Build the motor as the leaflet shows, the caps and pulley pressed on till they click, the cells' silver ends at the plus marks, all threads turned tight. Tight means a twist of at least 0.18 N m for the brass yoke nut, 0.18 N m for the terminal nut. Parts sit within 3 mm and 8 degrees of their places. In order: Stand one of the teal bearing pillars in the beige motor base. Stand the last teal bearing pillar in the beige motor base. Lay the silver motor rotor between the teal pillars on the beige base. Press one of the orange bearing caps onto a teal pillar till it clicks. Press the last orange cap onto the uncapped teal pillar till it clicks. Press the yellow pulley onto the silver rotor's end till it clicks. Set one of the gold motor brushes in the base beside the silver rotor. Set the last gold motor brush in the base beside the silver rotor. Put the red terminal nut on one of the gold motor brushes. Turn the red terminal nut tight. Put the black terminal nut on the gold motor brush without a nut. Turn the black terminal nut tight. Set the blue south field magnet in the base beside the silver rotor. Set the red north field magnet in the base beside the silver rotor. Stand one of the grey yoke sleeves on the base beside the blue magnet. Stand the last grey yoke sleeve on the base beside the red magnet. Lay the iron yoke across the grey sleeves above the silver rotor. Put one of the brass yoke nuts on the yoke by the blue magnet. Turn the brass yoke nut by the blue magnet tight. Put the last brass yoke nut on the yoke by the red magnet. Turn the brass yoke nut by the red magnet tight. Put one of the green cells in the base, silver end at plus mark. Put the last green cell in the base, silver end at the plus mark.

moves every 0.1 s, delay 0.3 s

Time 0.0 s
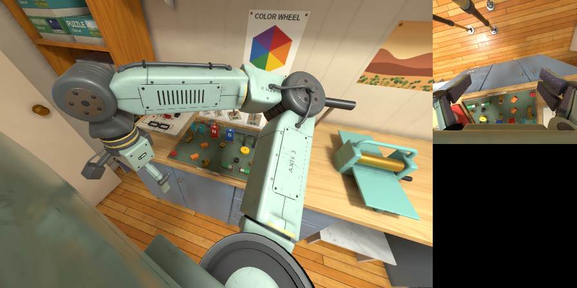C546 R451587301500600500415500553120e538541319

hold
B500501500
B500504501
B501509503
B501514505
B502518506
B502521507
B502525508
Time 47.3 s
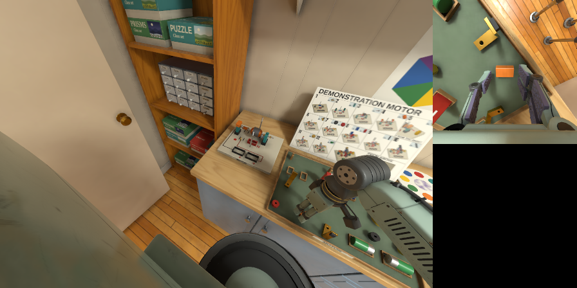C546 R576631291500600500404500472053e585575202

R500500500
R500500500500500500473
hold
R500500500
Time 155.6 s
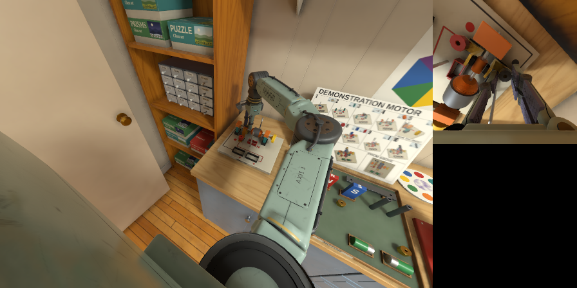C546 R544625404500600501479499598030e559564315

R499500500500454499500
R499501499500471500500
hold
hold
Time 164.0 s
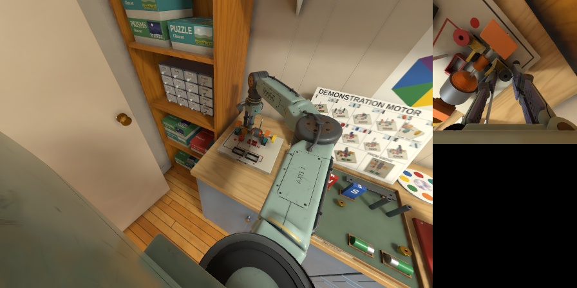C546 R544625404500600501462499592030e559565315

R500500500500493500500
R500499500500529500500
R500500499500546500500
R500500499500549500500e499494501
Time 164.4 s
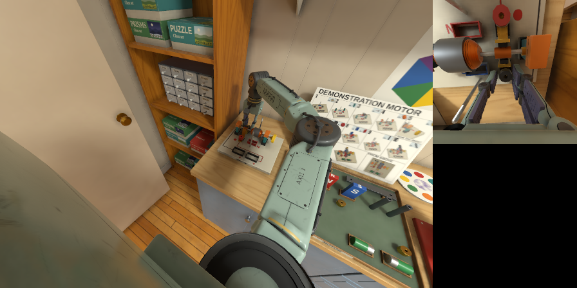C546 R543625404499600501415499553025e559565315

R500500499499549500492
R500500500500546500500
R500500500500530500500
R500499500500511500500
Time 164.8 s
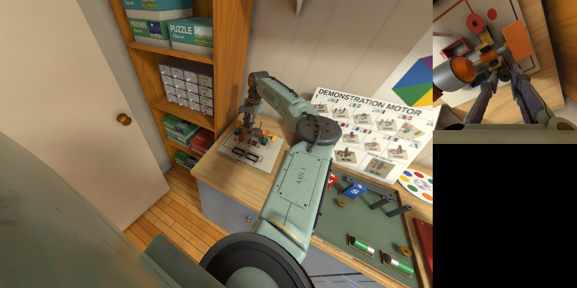C546 R543625404500600501465499594023e559564315

hold
hold
hold
hold
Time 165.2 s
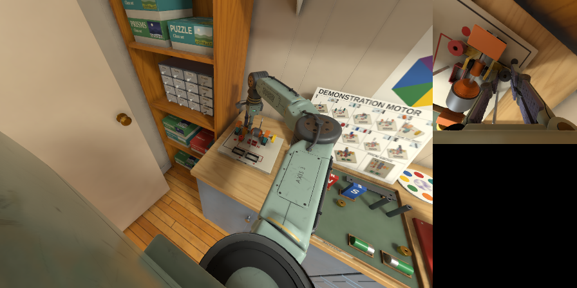C546 R543625404500600501501499600023e559564315

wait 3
R500498500500479500510e499498501
R500498500500459500507
R500498500500451500500
R500501499499451500500e499502501
R500502499499450500500
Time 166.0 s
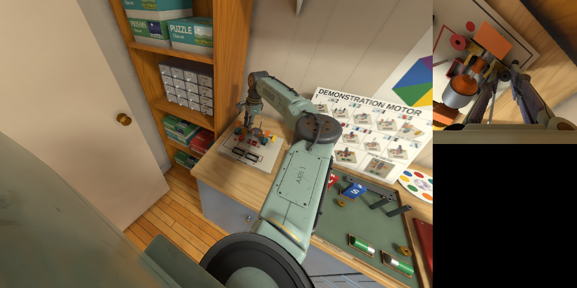C546 R543625404500600501471499596027e559564315

R500500500500457500487
R500500500500491500500
R500500500500528500500e500497499
R501500500500547500500
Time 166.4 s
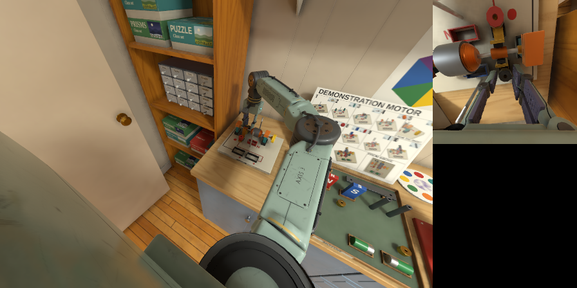C546 R543625404499600500415499553024e559566315

R501500500500550500500
R501500500500550499500e499495500
R501500500500544499510
R501500499500508500507
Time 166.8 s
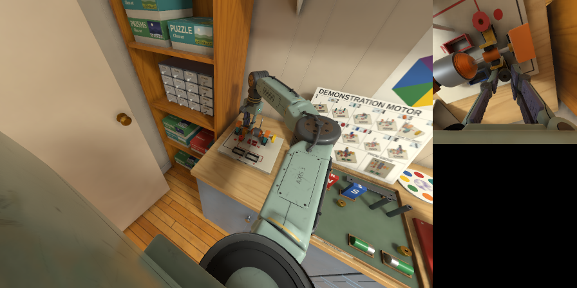C546 R543625404499600501457499590024e559565315

R501500499500471500500e501501500
R500500500500454500500
R499500501500451500500
R499500500500451500500e499501502
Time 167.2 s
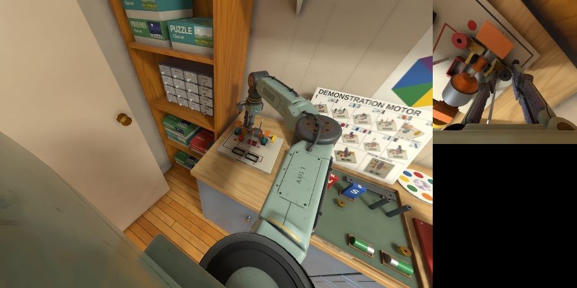C546 R544625404500600501470499596031e559565315

R500500500500458500487
R500499500500492500500
R500501500500529500500
R501501500500546500500e500496500
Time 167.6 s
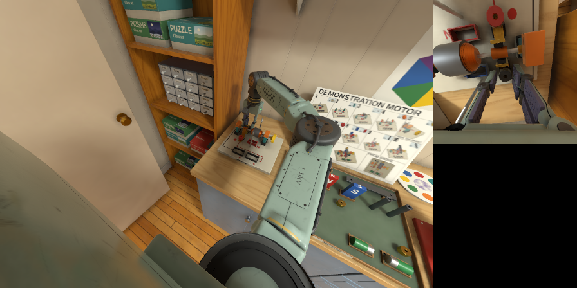C546 R544625404499600500416499554027e559565315

R501500500500549500500
R501500500500550499492
R501500500500546500510e499495500
R500500500500480500507
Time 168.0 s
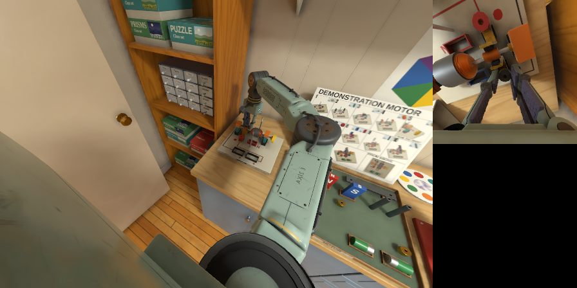C546 R543625404499600501457499590023e560565315

hold
hold
R500500500
hold
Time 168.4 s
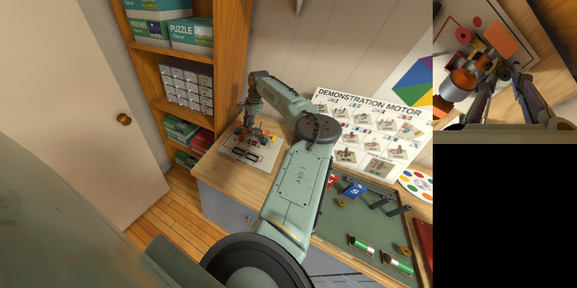C546 R543625404500600501460499592030e559565315

R500501500500501500482
R501501499499501500500
R501501499499503500500
R501501500500508500500
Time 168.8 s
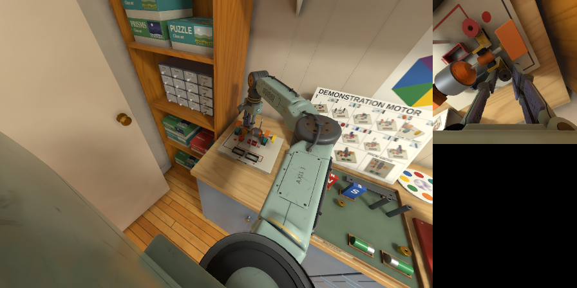C546 R543625404500600501459499591027e559565315

R501501500500512500500
R501501500500514500500
R501501500500512500500
hold
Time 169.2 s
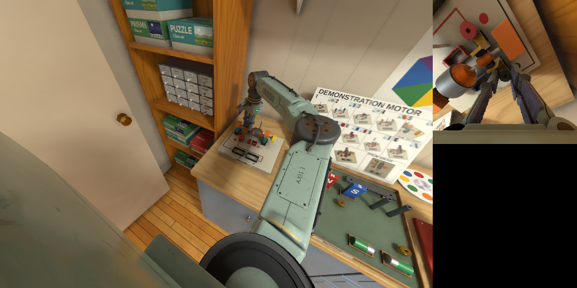C546 R543625404500600500468500595023e559565315

hold
hold
R501501499499501500510
R501501499499501500507
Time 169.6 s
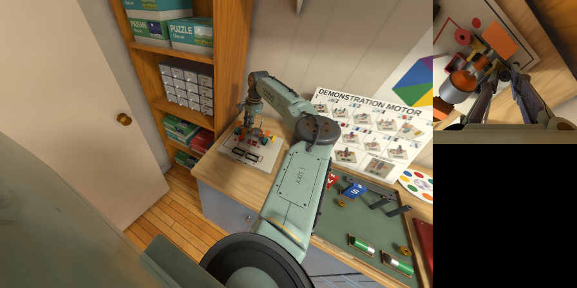C546 R543625404499600500477500597023e559565315

hold
hold
hold
hold
hold
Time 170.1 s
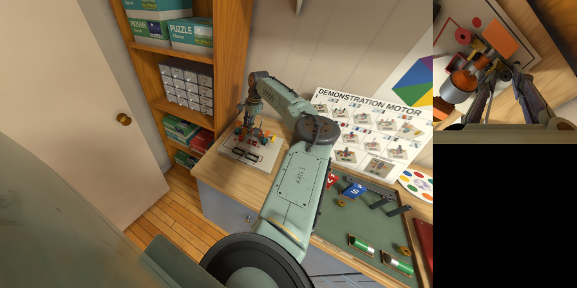C546 R544625404499600499478500598030e559565315

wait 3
R500493500
R500484500
R500470500e496483499
R501459498e495476498
R508455491500498500500
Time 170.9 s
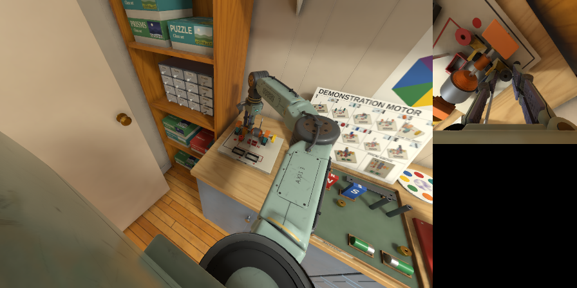C546 R543623404499600499478500598030e559564315

R517460481500495500503
R529473469500492500500
R538487458500490500509e539488459
R542497453500489500500e541493453
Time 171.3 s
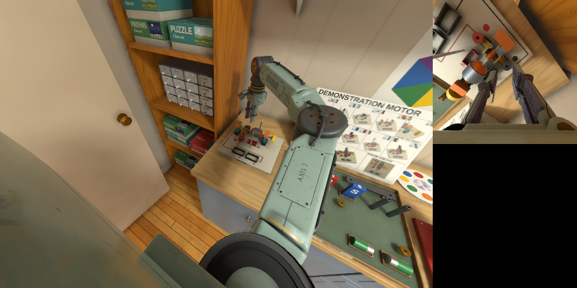C546 R546607401500600500476500597030e561555311

R542500453499489500508e536497453
R543501452499489500500e533501451
R544501451499488501508e529501450
R543501451499488501500e524501451
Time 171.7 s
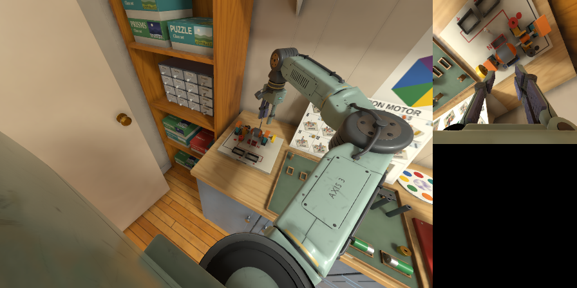C546 R564601380500600501459500591042e577551291

R544501451499488500508e520501450
R543501452499489500500e516504452
R544501452499489500500e514507453
R542503453499489500500e511508455
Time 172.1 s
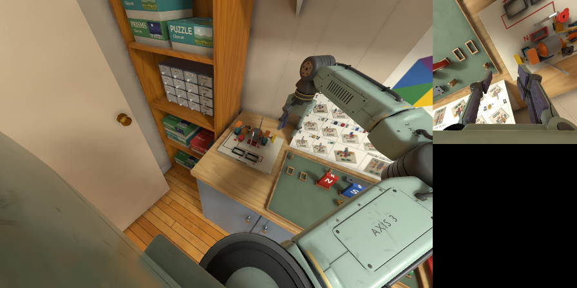C546 R582601359500600500444500583053e588552269

R542506452499489500500e507506455
R544510451499488500500e505509455
R543513452500488500500e504513458
R543516453500489500500e502513461
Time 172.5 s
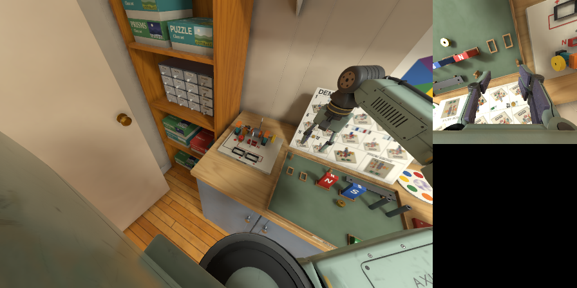C546 R598602340500600500432500574056e592555248

R541516454499489500500e499512463
R533514463499491500500e499510475
R525511472499494500500e498506481
R513507485500497500500e499503490
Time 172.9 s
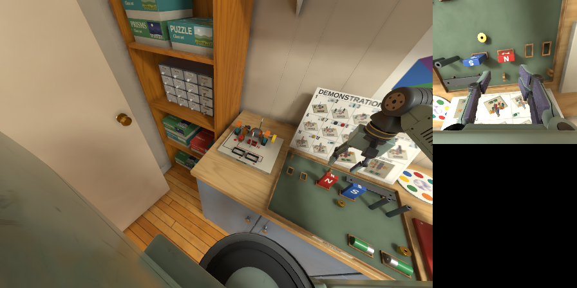C546 R617608319500600500421499561056e593560231

R504502496500499499500e500502497
hold
R500500500
hold
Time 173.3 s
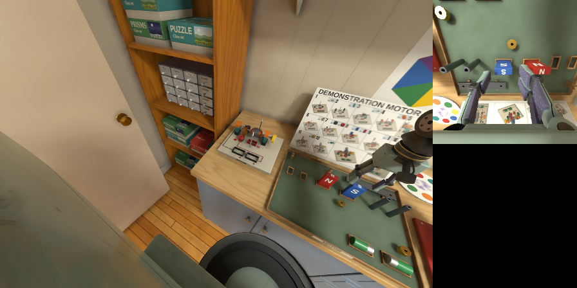C546 R625612309499600500416499554056e592562225

hold
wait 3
R500503500
R500506500
R500510500500499500500
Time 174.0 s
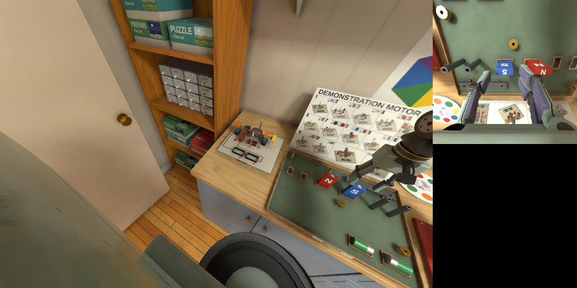C546 R625612309500600500416500554056e592562225

R500513500
R500512500
R501509500
hold
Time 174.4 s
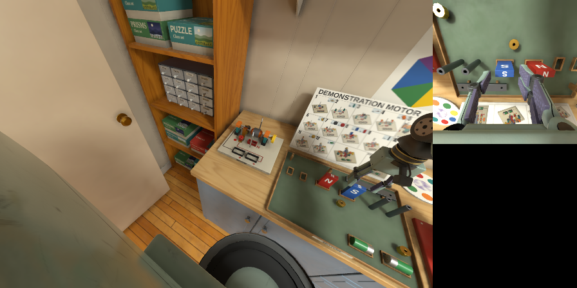C546 R625616309500600500415500553056e593565225

hold
R500500500500500501473
hold
R500500500500500500500
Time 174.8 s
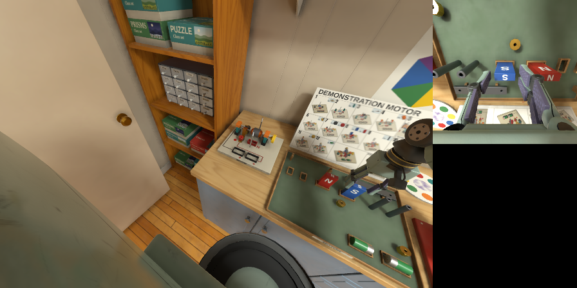C546 R626618309500600500416500554056e593566225

hold
R500500500
hold
hold
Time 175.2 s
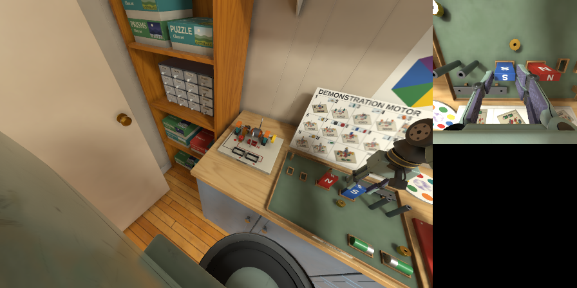C546 R626618309500600500416500553040e593566225

hold
hold
hold
R500493500
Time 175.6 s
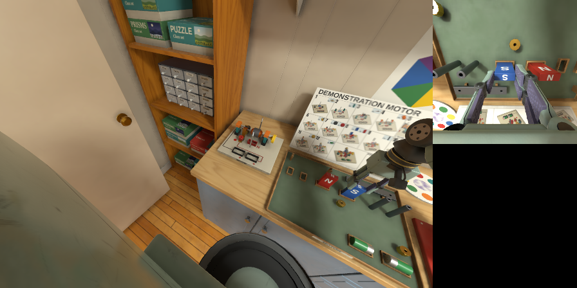C546 R626618309500600500416500554039e593566225

R500483500e499489503
R499469501e497480503
R496457504
R489453513
